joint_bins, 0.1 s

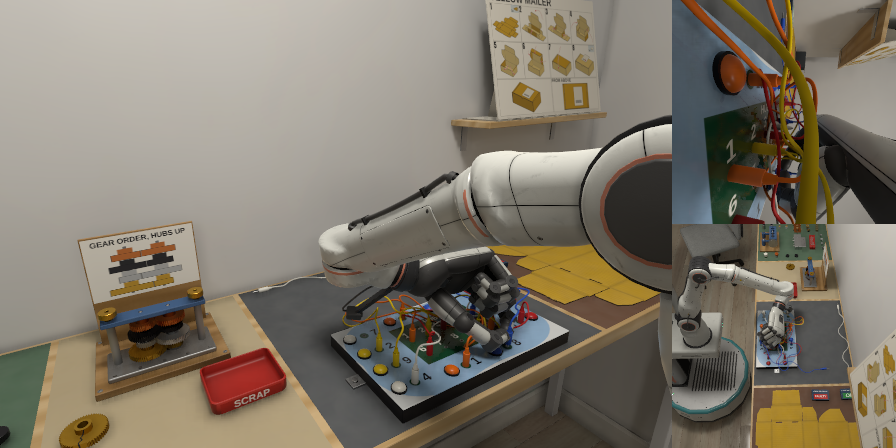R joints -4 16 103 -102 125 21, 446 -183 42, -74 -38 -56, 38 -92 13, 0, tips 23 53 154, 27 77 158, 9 64 90, -15 60 80, -31 59 73. Torso joints 296. Base. Camera 90 313 419, 84 -44 -31, -48 -88 -3

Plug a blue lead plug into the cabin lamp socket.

128 128 128 128 128 128 0 128 128 128 128 128 127 128 128 128 128 128 128 128 128 128 128 128 128 128
